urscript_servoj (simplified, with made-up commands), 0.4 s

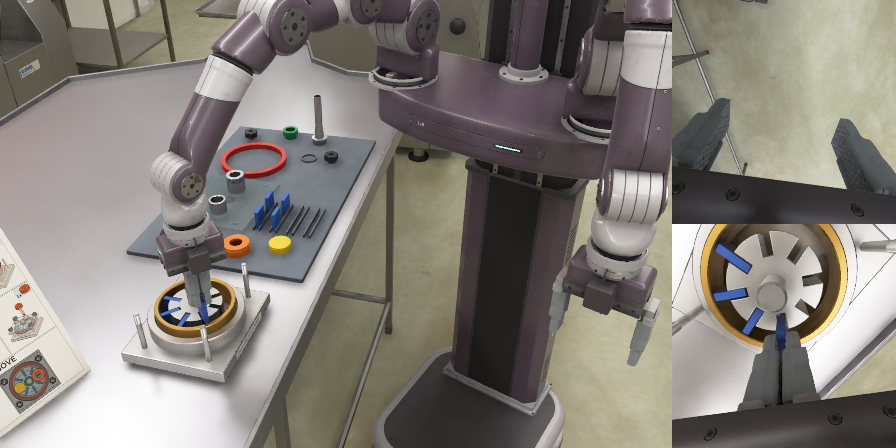R joints 8 61 18 60 0 41 -73, 566 -260 922, 1 0 -100, -91 42 -1, 7. L joints 21 26 27 108 0 19 -21, 376 312 993, 0 0 -100, 0 100 0, 94. Torso joints 828. Base. Camera 1091 439 1630, -65 -51 -56, -60 80 -3
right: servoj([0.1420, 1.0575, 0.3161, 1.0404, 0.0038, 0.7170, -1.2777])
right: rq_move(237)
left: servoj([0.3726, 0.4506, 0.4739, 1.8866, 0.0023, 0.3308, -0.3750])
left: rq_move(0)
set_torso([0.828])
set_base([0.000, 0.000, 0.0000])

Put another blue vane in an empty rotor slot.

right: servoj([0.1417, 1.0827, 0.3183, 1.0260, 0.0038, 0.7038, -1.2774])
right: rq_move(255)
